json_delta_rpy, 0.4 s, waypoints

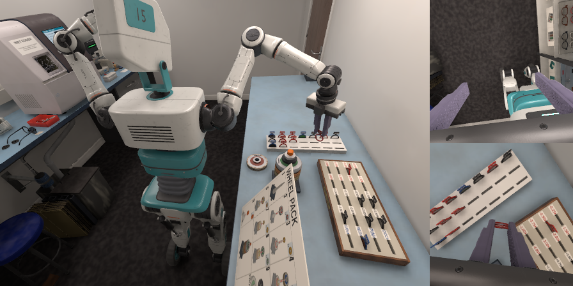R 191 -631 163, 15 -13 -98, -68 -73 -1, 25. L 335 163 433, 0 0 -100, 0 -100 0, 128. Base. Camera -566 -377 700, 75 22 -62, 20 -97 -11

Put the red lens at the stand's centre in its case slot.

{"right": {"position": {"x": -67.1, "y": -23.7, "z": -5.8}, "rotation": {"roll": -0.2, "pitch": 0.1, "yaw": -27.1}, "grip": 0.00}, "left": {"position": {"x": -0.1, "y": -0.2, "z": 0.1}}, "base": {"forward": -0.1, "left": 0.0, "turn_left": 0.0}}
